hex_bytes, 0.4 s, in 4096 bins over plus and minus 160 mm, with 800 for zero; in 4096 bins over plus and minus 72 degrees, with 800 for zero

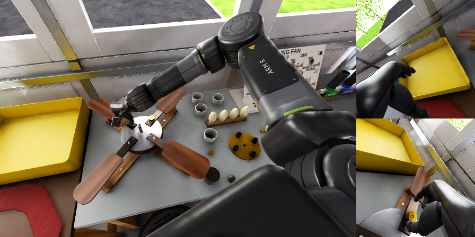R -223 518 394, -10 99 7, -85 -12 51, 31, tips 11 13 124, 15 74 125, 6 44 74, -10 40 66, -21 39 59. L -522 323 160, 0 100 0, 47 0 -88, 96, tips 15 12 123, 21 -106 124, 4 -106 125, -13 -107 122, -28 -104 102. Base. Head -28 52. Camera 648, 0 79 61, 100 0 0

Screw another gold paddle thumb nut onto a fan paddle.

85593E826805812772BE681A83C8038008008008008008008008008008008008007F57FD805800800800000800800800800800800800800800800800800800800800800800800800800
